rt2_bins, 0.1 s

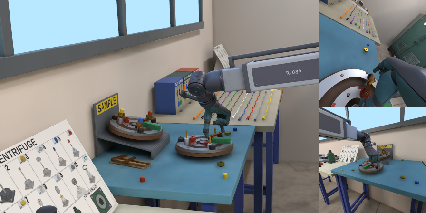R 529 -192 914, 2 0 -100, -51 -86 -1, 48, tips 15 0 122, 16 92 122, 7 33 77, -8 29 70, -17 31 60. Base. Camera 273 1432 1369, 27 -94 -21, -96 -27 -4

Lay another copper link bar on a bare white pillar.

0 128 128 130 128 128 128 127 128 129 128 128 128 128 128 129 130 128 128 129 128 129 130 128 128 128
